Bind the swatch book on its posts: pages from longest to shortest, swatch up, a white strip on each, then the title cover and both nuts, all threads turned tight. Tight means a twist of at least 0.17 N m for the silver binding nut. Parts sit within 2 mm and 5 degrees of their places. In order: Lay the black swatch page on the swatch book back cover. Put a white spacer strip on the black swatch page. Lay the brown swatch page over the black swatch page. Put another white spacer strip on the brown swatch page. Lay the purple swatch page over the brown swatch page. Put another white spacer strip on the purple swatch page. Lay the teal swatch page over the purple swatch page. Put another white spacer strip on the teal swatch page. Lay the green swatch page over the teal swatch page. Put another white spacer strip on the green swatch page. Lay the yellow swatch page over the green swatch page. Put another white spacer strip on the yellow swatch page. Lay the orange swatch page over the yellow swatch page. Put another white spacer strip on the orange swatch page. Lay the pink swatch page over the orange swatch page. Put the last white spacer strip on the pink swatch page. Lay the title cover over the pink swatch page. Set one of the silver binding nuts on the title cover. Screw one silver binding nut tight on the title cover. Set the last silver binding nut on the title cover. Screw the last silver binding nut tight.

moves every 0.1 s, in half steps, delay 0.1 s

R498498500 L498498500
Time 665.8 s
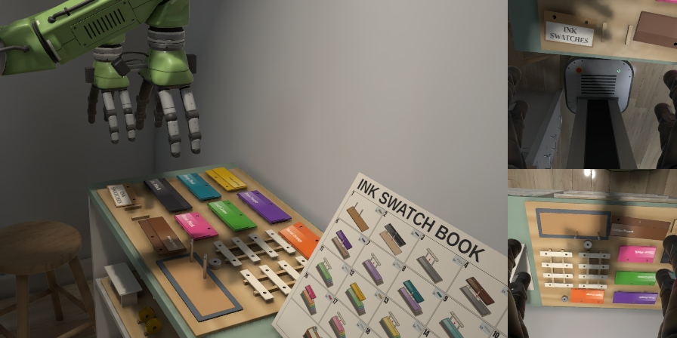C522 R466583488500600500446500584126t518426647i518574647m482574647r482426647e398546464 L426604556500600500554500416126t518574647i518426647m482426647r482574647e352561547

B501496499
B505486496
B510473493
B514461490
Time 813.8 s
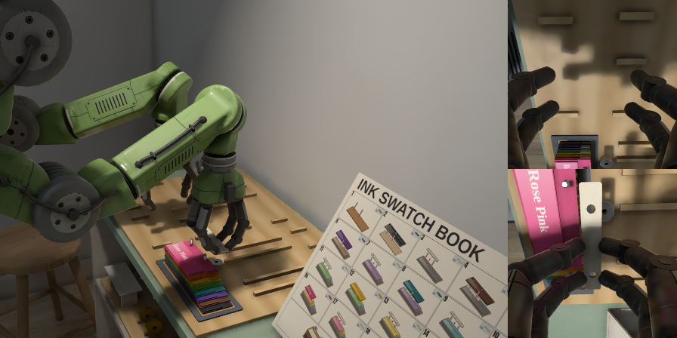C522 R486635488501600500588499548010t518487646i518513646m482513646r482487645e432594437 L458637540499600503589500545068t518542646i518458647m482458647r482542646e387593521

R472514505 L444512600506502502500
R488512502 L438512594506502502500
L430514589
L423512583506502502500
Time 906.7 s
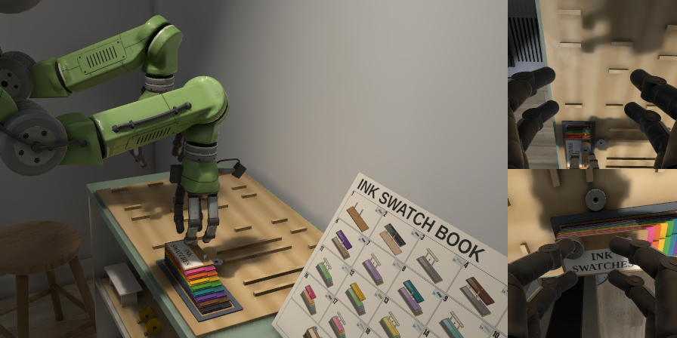C522 R476633495494600495556499417030t518477647i518523646m482523646r482477646e419573451 L455615545500600500588500548069t518542647i518458647m482458647r482542647e381575538

R480506507502442502500
R488508504502468500500
R494508502
R496510500
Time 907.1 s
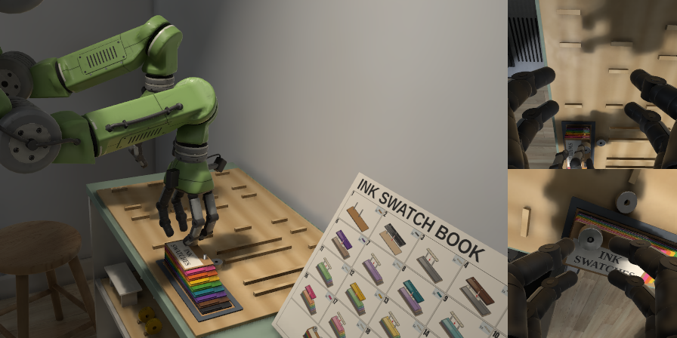C522 R474635496495600495577500436030t518477647i518523646m482523646r482477646e417573450 L455615545500600500588500548069t518542647i518458647m482458647r482542647e381575538

R498510500
R498510500
R498508500
R498506498
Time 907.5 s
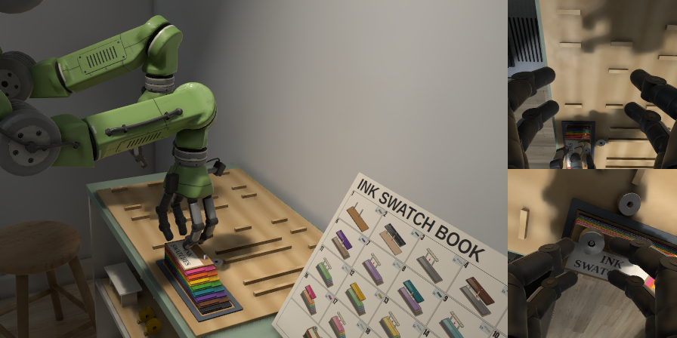C522 R474637496495600495577500436030t518477647i518523646m482523646r482477646e417574450 L455615545500600500588500548069t518542647i518458647m482458647r482542647e381575538

R498504498
hold
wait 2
R496502498t500505500i500495500m500495500r500504500
R494502498498504500500
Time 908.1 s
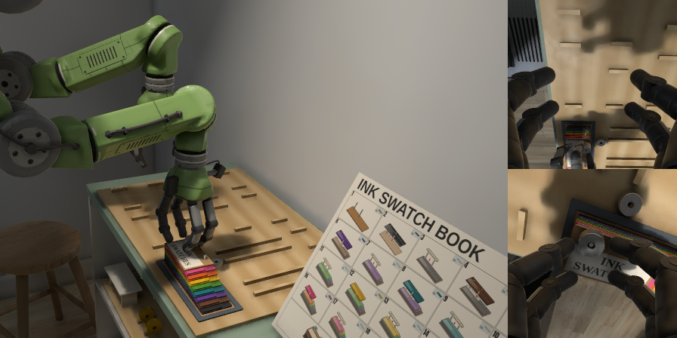C522 R474638496495600495577500436030t518477647i518523646m482523646r482477646e417574450 L455615545500600500588500548069t518542647i518458647m482458647r482542647e381575538

R494502500498528502500t500505500r500504500
R494498506500558500500t500505500i500495500m500495500r500504500
R492498510500588500500t500501500i500500499m500496500r500504500e500506500
R491498514500608500500i500501500r500504500
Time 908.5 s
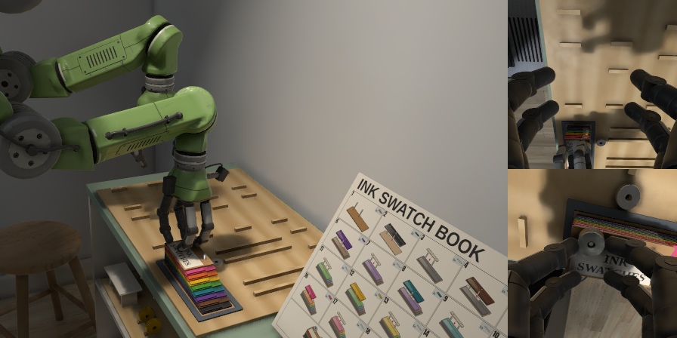C522 R472638497493600496556500417021t518482647i518519647m482517647r482482646e417575450 L454615545500600500588500548069t518542647i518458647m482458647r482542647e381575538

R495500516500620500500t500506498i500493498m500495498r500505498
R499500518500622500500t500512496i500485495m500488495r500512495
R505500516500622500500t501516493i500480492m500483492r500517492
R507498514500622500500r500513494
